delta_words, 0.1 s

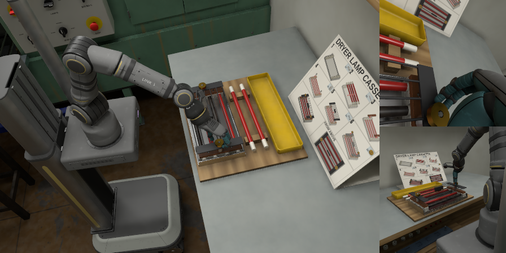R -26 910 655, -2 100 2, 84 3 -55, 36, tips 13 15 104, 20 63 105, 6 63 105. Base. Camera 1009, -11 78 62, 99 13 0

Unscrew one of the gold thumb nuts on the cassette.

R right 2 up 1 near 2 tipnear 2 cw 33 close 1t500500500i500500500m500499500 B500500500
